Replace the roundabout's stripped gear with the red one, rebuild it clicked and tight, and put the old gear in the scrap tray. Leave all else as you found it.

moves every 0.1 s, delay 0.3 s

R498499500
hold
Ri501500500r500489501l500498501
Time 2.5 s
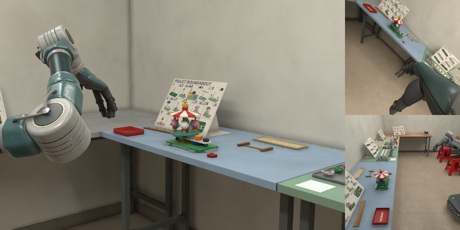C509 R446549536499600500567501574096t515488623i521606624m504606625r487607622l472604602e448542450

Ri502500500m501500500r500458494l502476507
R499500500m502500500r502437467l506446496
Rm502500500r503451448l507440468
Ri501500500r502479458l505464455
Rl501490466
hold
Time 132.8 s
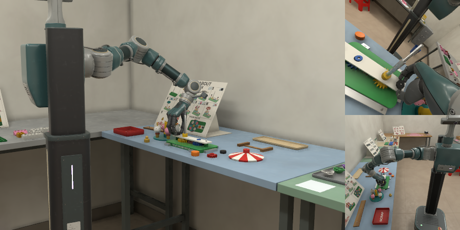C509 R510597729501600500411501454028t514526624i524568625m506568625r490543556l478542551e463502741

R499499498501552500500
R499499498501533500500r500500502l501500502
R499500500501512500500r500499503
Rm501500500r500498503
Rr500499503l500500502
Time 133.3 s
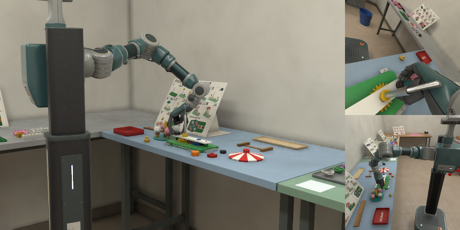C509 R510597729500600500408500539029t514525624i524569625m506569625r490541560l478540554e472498736

R499499498
Rl500500502
Rt500501500i500498500m500498500r500501502l501499503
Rt500503500i500496500m500496500
Ri500496500m500496500r500500501
Rt500503500i500501500m500496500
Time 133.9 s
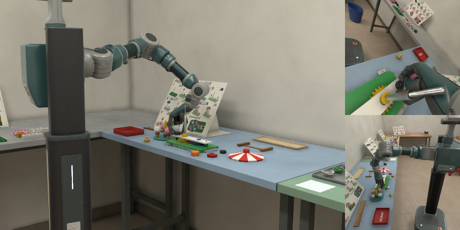C509 R510597729500600500409500541029t515525624i524569625m507569625r490540564l478540558e472498736

Rt500503501m500496501
Rt500498500m500496500
Rt501500500i500499500m500499500
Rt501507498i499495499m500497498r500500499l500500499
Rt501513497i499493498m499495497r500500497l500500497
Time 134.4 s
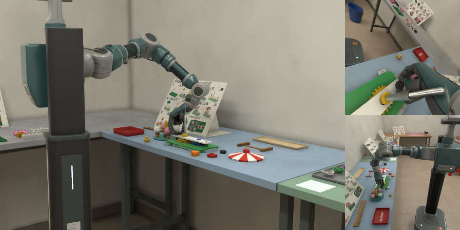C509 R510597729500600500409500541023t515528624i524568625m507564626r490540566l479539560e472498736

Rt501509498i499496499l501500497
R499499499500497500500t501506499i500498500m500496499r500500497
R499499499500478500500t501508498i500497499r500500497l501501498
R499500499500457500500t501510497i500496499m500495498l500500498
R499500498500445499500r500500497l500500498
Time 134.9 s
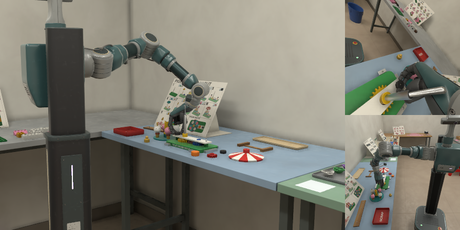C509 R510597729500600500407500536020t515529624i524566625m506563625r490540563l479539557e472498736

R499499499500441499500t500512497i499494499m500493498l500500498
R500499499499439499500m500493498r500501497l500501498
R500499499499439500500t500513497i499493499l500501498e466505514
R500499499499440499500t500514496i499492498m500492497r500501498l500501498
R500499499500440499500m500491496r500501498
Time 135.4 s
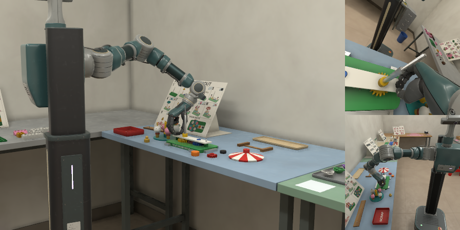C509 R510597729500600501421501438019t516530624i524566625m506563625r490540558l478540553e462502742

R500499499500439499500r500501499l500501499
R500499500500443499500t500514496r500501499e459489504
R501498500500464499500
R501498500500487499500
R501499500500498499500r499502499
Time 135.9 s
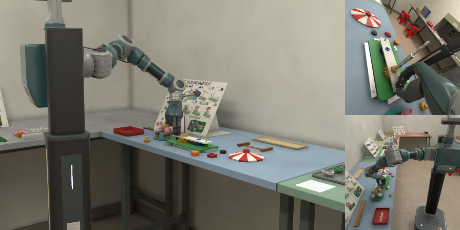C509 R509597729500600500507500400018t515530624i524565625m506563625r490542556l478542551e440499747

hold
Rt501511497i499495499m500493498r500501500
R501499500501502499500t500504499i500498499m500498499r500499500
R501499500501504500500t500499500i500501500m500501500
R501499500501507500500t500499500i500501500r500499500
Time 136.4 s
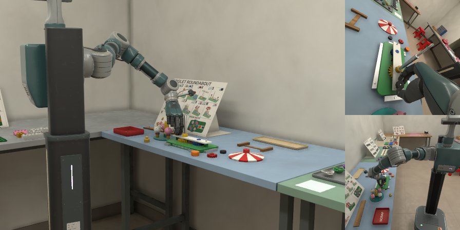C509 R509597729500600500520500402019t515530624i524565625m506563625r490543556l478542551e437498747

R501499499501514500500t500498500i500502500m500501500
R500500499501531499500t500497500i500502500m500502500
R500500499501548500500t500496500i500503500m500503499
R500500498501556500500i500501500
R500500498501558501500m500502499
